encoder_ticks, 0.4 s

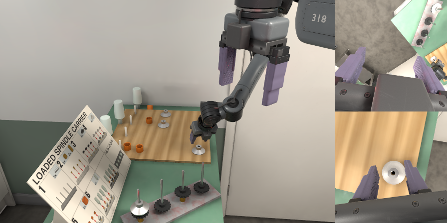R joints -38 23 -11 102 50 -74 -97, 124 -451 75, -15 -48 -86, -95 31 0, 49. L joints 148 -1 -132 113 -30 39 -157, 392 -3 538, 0 0 -100, 0 -100 0, 94. Torso joints 741. Base. Camera 757 310 738, -47 -74 -47, -84 54 -1
1614,2310,1920,3210,2615,1210,942,49,3729,2036,543,3337,1710,2492,267,94,741,0,0,2048

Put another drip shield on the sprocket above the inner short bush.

1637,2266,1942,3142,2561,1260,961,49,3729,2036,543,3337,1710,2492,267,94,741,0,0,2048
